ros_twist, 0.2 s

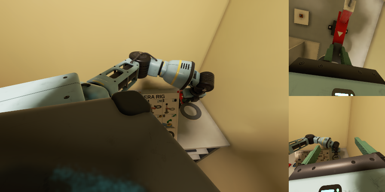R 379 -63 1371, 52 85 -7, 84 -50 20, 110. L 572 290 952, 17 31 -93, 88 -47 0, 23. Base. Head 57 43. Camera 112 70 1399, 39 61 -69, 84 -54 0

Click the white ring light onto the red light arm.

right_twist: {linear: {x: 0.000, y: 0.000, z: 0.000}, angular: {x: 0.00, y: 0.00, z: 0.00}}
right_gripper: {position: 0.110}
left_twist: {linear: {x: 0.002, y: 0.002, z: -0.034}, angular: {x: 0.00, y: 0.00, z: 0.00}}
left_gripper: {position: 0.000}
cmd_vel: {linear: {x: 0.000, y: 0.000}, angular: {z: 0.00}}
head: {pan: 0.00, tilt: 0.00}
